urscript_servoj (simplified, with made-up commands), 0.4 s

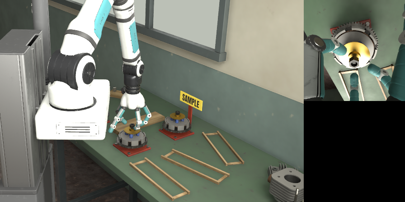R joints -63 37 124 -1 19 95, 251 369 107, 0 0 -100, 85 -53 0, 55, tips 0 -35 137, 109 -36 132, 21 29 137, -21 29 138, -108 -35 133. Torso joints 785. Base. Camera 229 -1237 904, 6 92 -39, 100 -5 4
servoj([-1.0929, 0.6520, 2.1607, -0.0127, 0.3258, 1.6619])
rq_move(166)
set_thumb([0.000, -0.035, 0.137])
set_index([0.109, -0.036, 0.132])
set_middle([0.021, 0.029, 0.137])
set_ring([-0.021, 0.029, 0.138])
set_little([-0.108, -0.035, 0.133])
set_torso([0.785])
set_base([0.000, 0.000, 0.0000])

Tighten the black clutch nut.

servoj([-1.0925, 0.6456, 2.1654, -0.0084, 0.3252, 0.8065])
rq_move(128)
set_thumb([0.000, -0.047, 0.146])
set_index([0.112, -0.036, 0.130])
set_middle([0.028, 0.038, 0.147])
set_ring([-0.028, 0.039, 0.147])
set_little([-0.113, -0.036, 0.129])
set_base([0.000, 0.000, -0.0001])
